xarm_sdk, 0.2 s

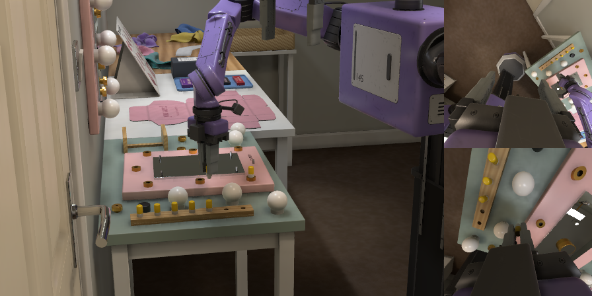R 469 -175 87, 0 1 -100, 43 -90 0, 13. L 420 180 453, 0 0 -100, 46 -89 0, 94. Base. Camera 967 1364 662, -31 -90 -31, -94 33 -2
right.set_servo_cartesian([468.6, -175.4, 87.3, -179.8, -0.2, 25.3])
right.set_gripper_position(121)
left.set_servo_cartesian([420.0, 179.8, 453.3, 179.8, 0.0, 27.6])
left.set_gripper_position(850)
base.move(0.0, 0.0, 0.0)

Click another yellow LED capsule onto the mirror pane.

right.set_servo_cartesian([471.2, -230.0, 79.5, -180.1, 0.0, 25.3])
right.set_gripper_position(4)
left.set_servo_cartesian([420.0, 180.0, 453.2, 179.8, 0.0, 27.6])
base.move(0.2, 0.0, 0.0)
